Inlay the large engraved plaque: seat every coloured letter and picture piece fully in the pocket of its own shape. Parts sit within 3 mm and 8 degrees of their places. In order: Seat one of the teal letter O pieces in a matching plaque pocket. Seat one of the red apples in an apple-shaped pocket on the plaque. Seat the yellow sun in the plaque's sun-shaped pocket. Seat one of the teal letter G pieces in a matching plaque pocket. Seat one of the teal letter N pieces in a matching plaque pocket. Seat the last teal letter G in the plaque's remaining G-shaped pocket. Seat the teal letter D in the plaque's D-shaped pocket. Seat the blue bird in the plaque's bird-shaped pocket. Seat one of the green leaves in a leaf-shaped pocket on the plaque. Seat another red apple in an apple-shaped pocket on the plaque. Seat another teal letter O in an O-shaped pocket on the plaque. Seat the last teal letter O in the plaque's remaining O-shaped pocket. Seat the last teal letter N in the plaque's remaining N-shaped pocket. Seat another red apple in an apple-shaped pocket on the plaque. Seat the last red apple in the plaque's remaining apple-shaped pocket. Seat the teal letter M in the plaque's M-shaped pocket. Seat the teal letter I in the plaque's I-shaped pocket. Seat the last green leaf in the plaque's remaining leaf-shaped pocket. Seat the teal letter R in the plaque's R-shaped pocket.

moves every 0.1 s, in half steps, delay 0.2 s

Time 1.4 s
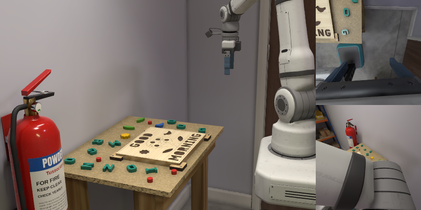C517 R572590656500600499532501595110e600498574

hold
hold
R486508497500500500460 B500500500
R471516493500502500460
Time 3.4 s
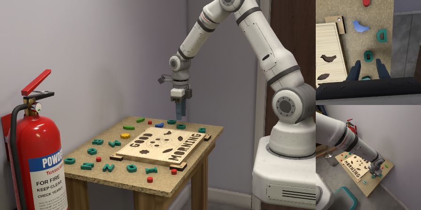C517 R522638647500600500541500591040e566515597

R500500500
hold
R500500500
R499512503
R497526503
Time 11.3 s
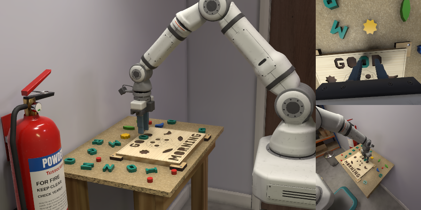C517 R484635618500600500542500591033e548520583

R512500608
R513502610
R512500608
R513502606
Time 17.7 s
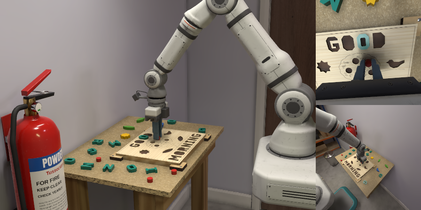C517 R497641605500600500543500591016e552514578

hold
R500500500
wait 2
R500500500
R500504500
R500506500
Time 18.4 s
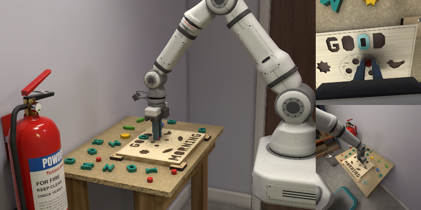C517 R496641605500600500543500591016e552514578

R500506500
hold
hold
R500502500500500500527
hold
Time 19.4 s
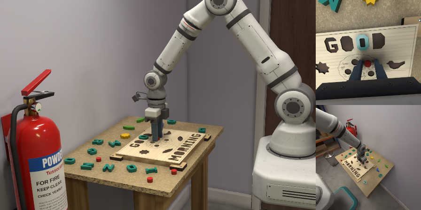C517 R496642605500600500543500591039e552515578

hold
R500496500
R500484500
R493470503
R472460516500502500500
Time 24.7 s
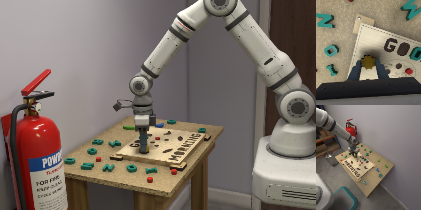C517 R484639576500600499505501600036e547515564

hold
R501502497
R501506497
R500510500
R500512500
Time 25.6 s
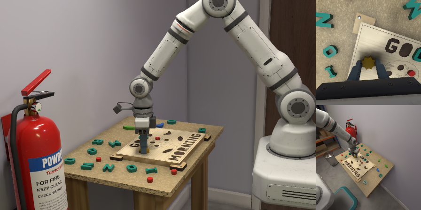C517 R484642576500600499505501600036e546516564

R500502500500500500510
R500502500500500500506
hold
hold
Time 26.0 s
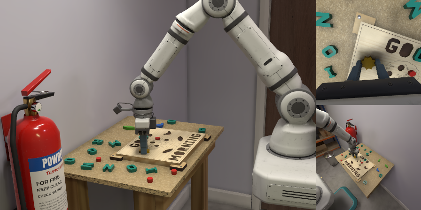C517 R484642576500600500505500600041e546516564

hold
R500488500
R498474501
R479462507500492500500
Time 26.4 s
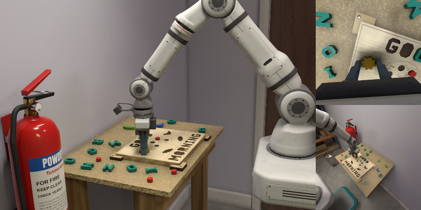C517 R484642576500600500505500600042e546516564

R452462514500480500500
R425472519500472500500
R412488523500466500500
R406496525500464500500
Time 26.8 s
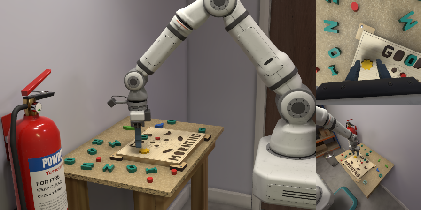C517 R478635578500600500496500600042e547515564

R405500528500464500500
R406502525500464500500
R406502525500464500500
R408504524501466502500
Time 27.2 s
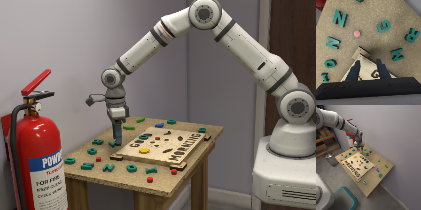C517 R456634584501600499467501595042e533528568

R414510524501468502500
R434518518501474502500
R457524512501484502500
R481520506501492502500
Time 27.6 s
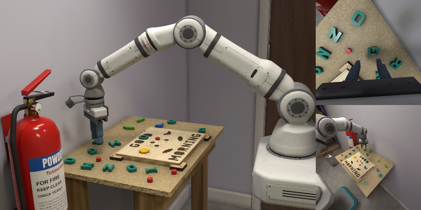C517 R439636588501600499447501585042e522543570

hold
hold
R500498500
R500500500500500500505
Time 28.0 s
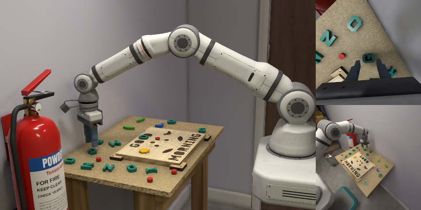C517 R436638589500600499444501583042e520546571

R499508498
R499520498
R500530500500502500500
R500532500
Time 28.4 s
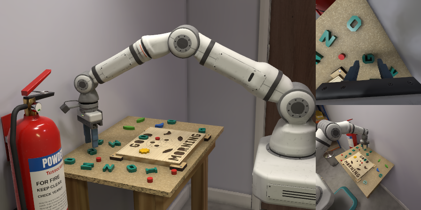C517 R436640589500600499444501583047e520547571

R502524499
R502512499
hold
hold
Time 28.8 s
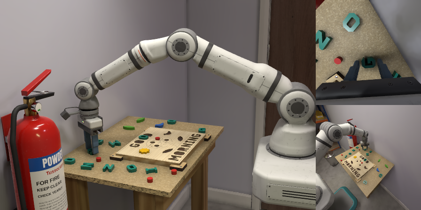C517 R436645589500600499445501583047e519549571

R500498500500500500460
R500498500500500500460
R500500500500500500460
hold
R500500500500500500462
hold
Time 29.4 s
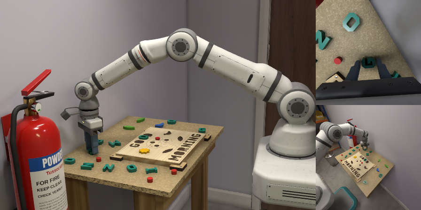C517 R436645589500600499445501583036e519549571

R500496500
R502480499
R504462500501508502500
R518450501501532502500
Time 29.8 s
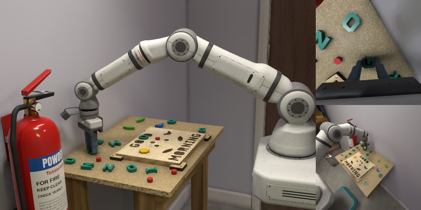C517 R436644589500600499445501583035e519549571

R529452503500558500500
R538464503499572498500
R541480504499578498500
R543492503500580500500
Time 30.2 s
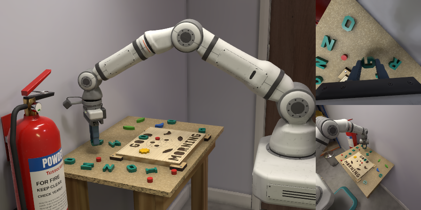C517 R441635589500600500476500597035e524540571

R543498503500580500500
R543500503500580500500
R541500504500580500500
R543498503500580500500
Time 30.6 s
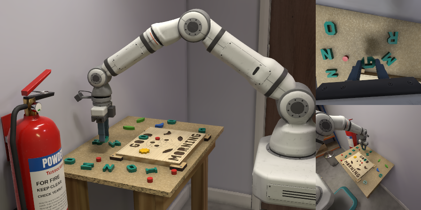C517 R450634590500600500533500594035e530533571

R543498503500580500500
R543498503500580500500
R541498504500580500500
R543500503498580501500
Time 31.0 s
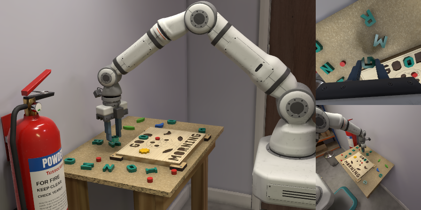C517 R459634591500600500579500561035e535527571

R543500503498580501500
R543500503500580500500
R540500502500580500500
R540506502500578500500
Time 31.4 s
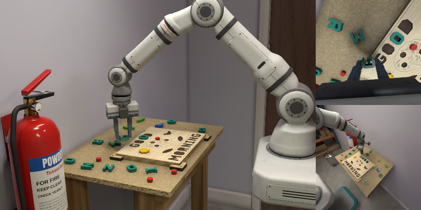C517 R468634592500600500600500508035e540522571

R537512504499568498500
R525520502499546498500
R513524501500526500500
R506518499
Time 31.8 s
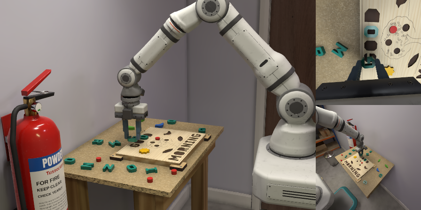C517 R474636592500600500594499465035e543520571

hold
R500500500500500500500
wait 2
R499500498
R499504498500502500500
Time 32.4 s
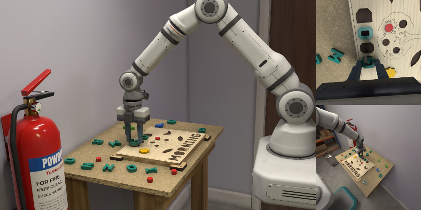C517 R475639592500600500591500458035e542520572

R499508498
R500510500
R500512500
R500510500
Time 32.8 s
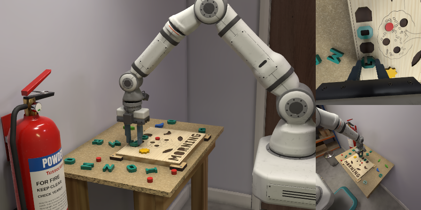C517 R475640592500600500590500457035e541521572

R500506500
hold
hold
R502502499500500500510
R502502499500500500506
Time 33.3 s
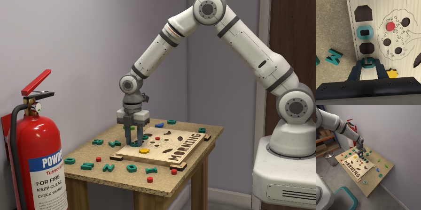C517 R475642592500600500590500457035e541522572

hold
R500500500
R500494500
R500480500
R493466490500498500500
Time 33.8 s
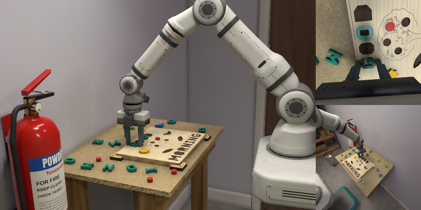C517 R475642592500600500590499457041e541521572

R480460463500494500500
R465466434500490500500
R456480412500486500500
R452494405500484500500
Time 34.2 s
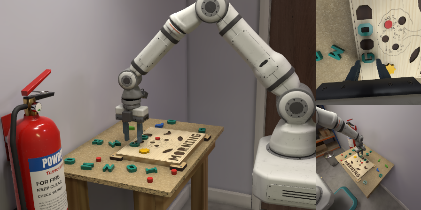C517 R472635587500600500591500460041e542519568

R452500403500484500500
R450502404500484500500
R452506410500484500500
R460512422498488501500
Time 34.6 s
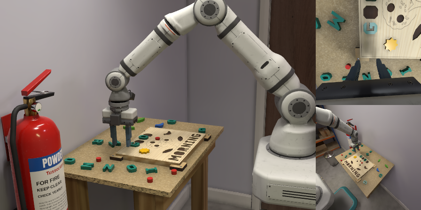C517 R464634570500600500595500469041e538522561

R473520446498492501500
R485522471
R495514489
hold
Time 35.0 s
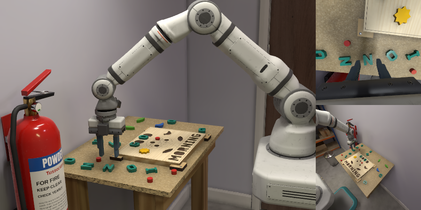C517 R456636554501600500597499477041e532527553

hold
hold
R501514502
R503526503
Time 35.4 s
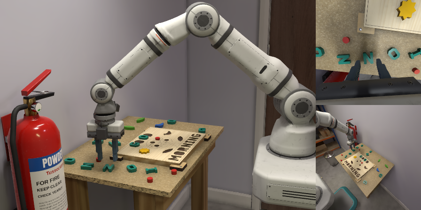C517 R455638553500600500597500478041e531528552

R503534501
R502532499
R502522499
hold
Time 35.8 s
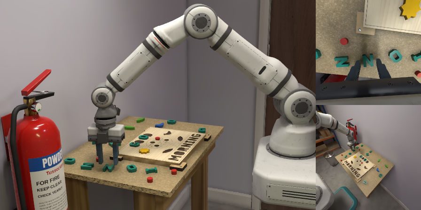C517 R455643553500600500597499478041e529531553

hold
hold
hold
R500500500500500500460
hold
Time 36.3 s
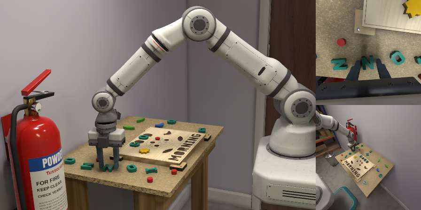C517 R455645553500600500597500478041e529531553

hold
hold
hold
hold
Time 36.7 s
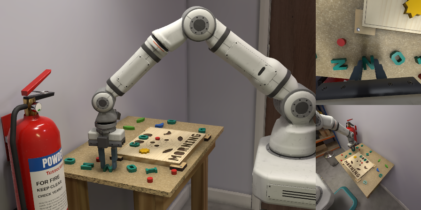C517 R455645553500600500597500478028e529531553

R500496500
R500482500
R505466502500498500500
R524452516500488500500
R547446534500476500500
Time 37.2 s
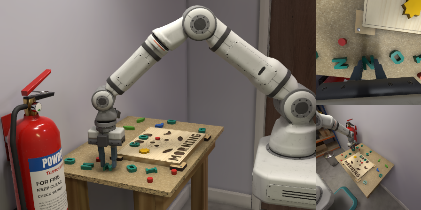C517 R455642553500600500598500478028e530529553

R572460550500462500500
R588480558500454500500
R594496562500450500500
R596498565499450498500
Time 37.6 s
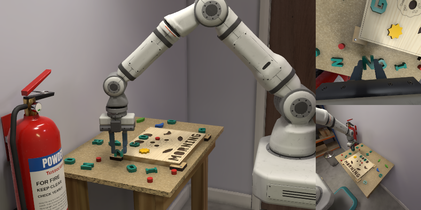C517 R466635561500600500600500498028e538521555

R596498565501450497500
R595498564502450499500
R595500564502450499500
R596500565500450500500
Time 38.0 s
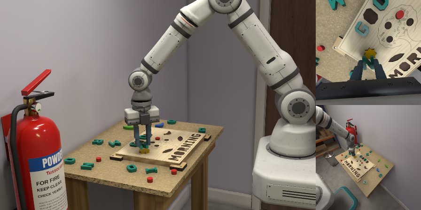C517 R488634575500600499593501537028e553511563

R596498565499450498500
R595498564502450499500
R595498564502450499500
R595500564502450499500
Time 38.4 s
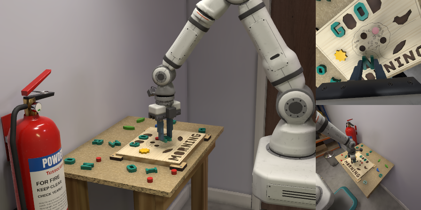C517 R508634589499600499574501567028e564505568

R590506561501454497500
R579512553501460497500
R553522536502472499500
R526526519502486499500
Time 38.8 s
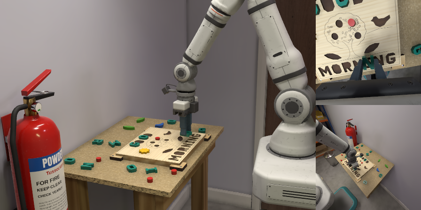C517 R527636601500600499548501588028e573502573

R507520506
R501508502500498500500
R500500500
hold
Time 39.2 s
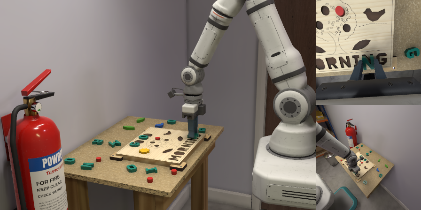C517 R530639603500600499542500591028e572503575

hold
hold
R500500500
R498502501
R496506500
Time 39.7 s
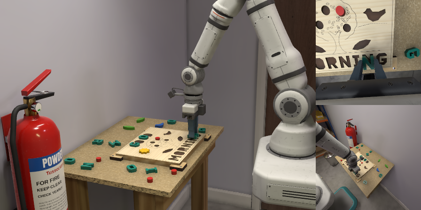C517 R530639603500600499542501591028e572503575

R497510499
R500512500
R502512499
R500500500
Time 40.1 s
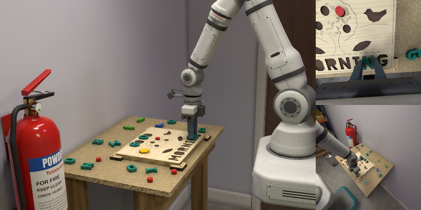C517 R530641603500600499542501591028e571504576

hold
hold
hold
hold
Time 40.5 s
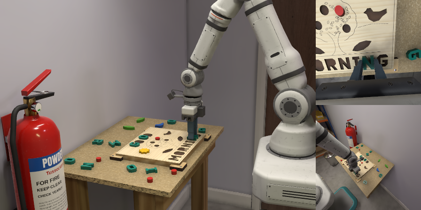C517 R530641603500600499542501591028e571504576

hold
hold
R501500502
hold
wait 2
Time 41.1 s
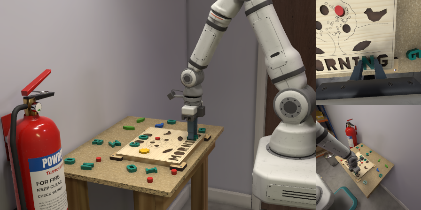C517 R530641603500600499542501591028e571504576

R500502500
hold
R500506500
R500506500
R500506500
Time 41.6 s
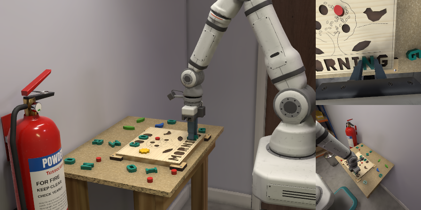C517 R530641603500600499542501591028e570504576

hold
hold
R500500500
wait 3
R500500500500500500515
hold
hold
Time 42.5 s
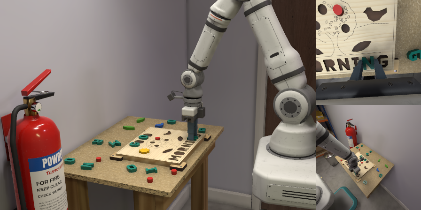C517 R530642603500600499542501591028e570505577

hold
hold
hold
R500494500
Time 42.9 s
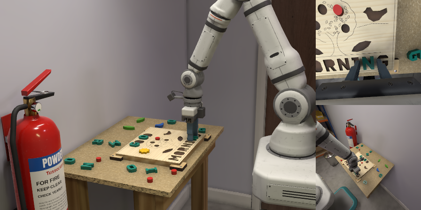C517 R530642603500600499542501591043e570505577

R501480502
R506468513500498500500
R518462542500490500500
R529468572500484500500
R538482593500480500500
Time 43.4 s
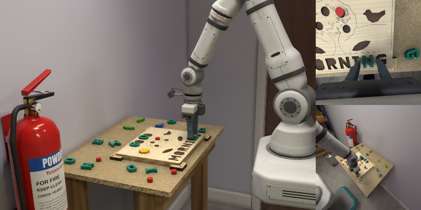C517 R530639604500600499542501591043e573503575

R540496598502478499500
R539508596501478497500
R535516581501482497500
R523524553500488500500
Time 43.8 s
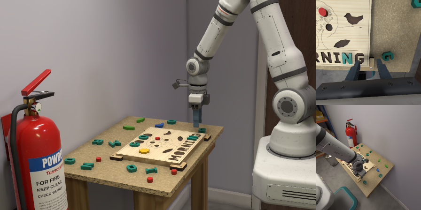C517 R538634624500600499527501596043e578504583

R512524528
R504514509502498499500
hold
hold
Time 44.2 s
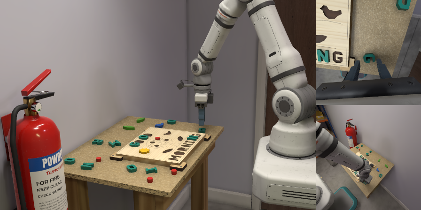C517 R542639633500600499520501598043e577507590

R500500500
R500506500500500500504
R500518500
R499528498
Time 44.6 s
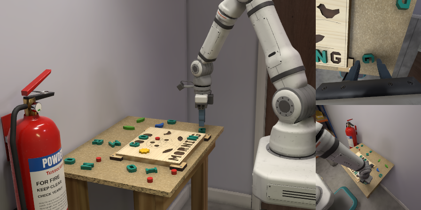C517 R542639633500600499520500598043e576507590

R499532498
R499528498
R500516500
hold
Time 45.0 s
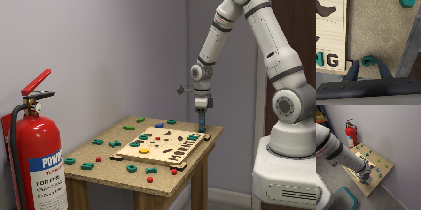C517 R542644633500600499520501598047e574509593

hold
R500498500500500500460
R500500500500500500460
R500500500500500500460
